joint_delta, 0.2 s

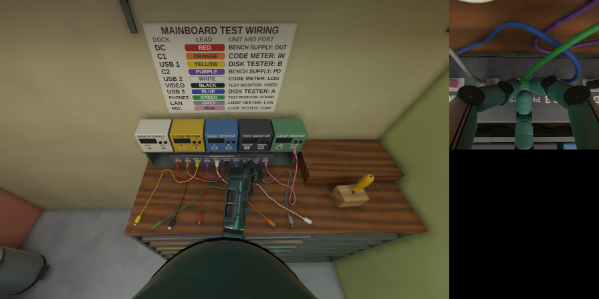R joints 8 11 98 -30 -76 -55, 599 -107 62, 79 2 -61, 27 88 39, 5, tips 0 -12 153, 13 7 153, -5 3 150. Torso joints 722. Base. Head 0 50. Camera 106 0 763, 64 0 -77, 0 -100 0

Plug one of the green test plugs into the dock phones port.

R500502498500501500495t500507497i492493496m502499499 B500500500 E500499
